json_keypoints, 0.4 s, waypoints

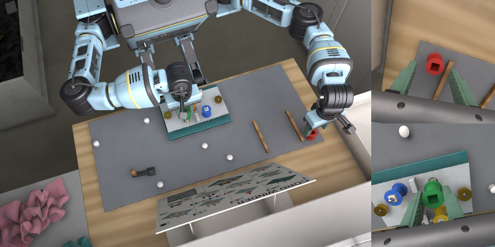R 481 -43 100, 0 1 -100, -1 -100 -1, 33. L 678 355 68, 0 0 -100, 8 -100 0, 56. Base. Camera 1017 -133 1062, -45 7 -89, 30 95 -8
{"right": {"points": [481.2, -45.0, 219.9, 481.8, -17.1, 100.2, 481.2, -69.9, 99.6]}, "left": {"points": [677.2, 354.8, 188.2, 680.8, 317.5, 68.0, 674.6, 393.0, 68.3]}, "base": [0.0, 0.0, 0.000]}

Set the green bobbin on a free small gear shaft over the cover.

{"right": {"points": [480.7, -45.5, 190.8, 480.8, -34.0, 71.0, 480.5, -54.0, 70.7]}, "left": {"points": [677.4, 354.7, 187.9, 680.9, 317.5, 67.8, 674.8, 393.0, 68.1]}}
